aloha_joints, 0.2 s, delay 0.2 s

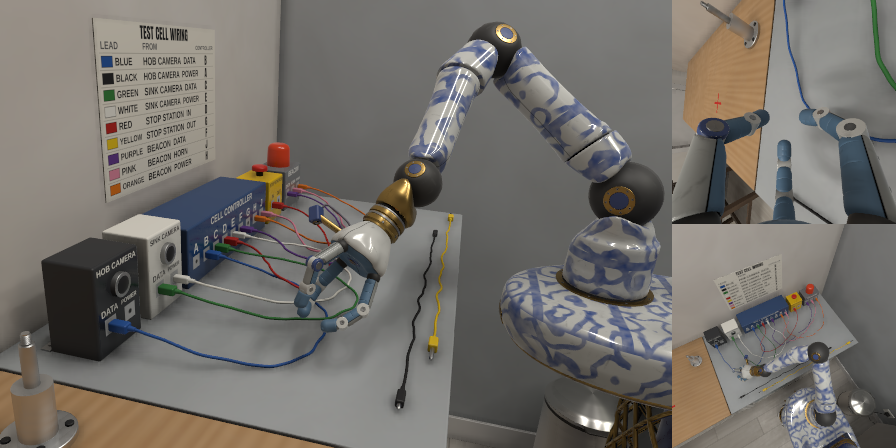R joints 22 47 62 124 30 -17 104, 501 336 84, 43 65 -63, -34 -54 -77, 40, tips 0 -28 146, 25 14 147, -24 14 146. Torso joints 526. Base. Camera 317 974 433, 23 -92 -32, -96 -26 7
[0.390, 0.815, 1.083, 2.157, 0.520, -0.290, 1.816, 0.28, 0.000, -0.028, 0.146, 0.025, 0.014, 0.147, -0.024, 0.014, 0.146, 0.526, 0.000, 0.000, 0.000]

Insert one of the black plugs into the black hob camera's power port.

[0.424, 0.846, 1.120, 2.201, 0.373, 0.011, 1.660, 0.28, 0.000, -0.027, 0.146, 0.025, 0.014, 0.147, -0.024, 0.014, 0.146, 0.525, 0.000, 0.000, 0.000]
